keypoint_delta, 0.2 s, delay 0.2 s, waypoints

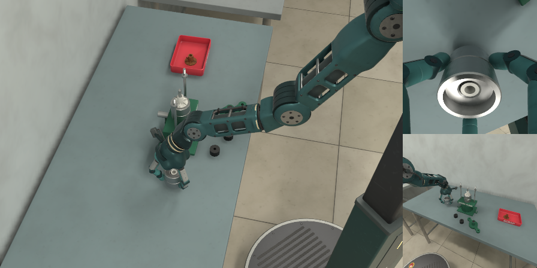R -83 1315 852, 0 100 0, 99 0 12, 53, tips 0 -35 152, 29 17 152, -32 18 152. Base. Camera 1363, 0 79 61, 100 0 0

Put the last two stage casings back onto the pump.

R500356501518500491483500511t500521492i474485488m526485488 B500500500
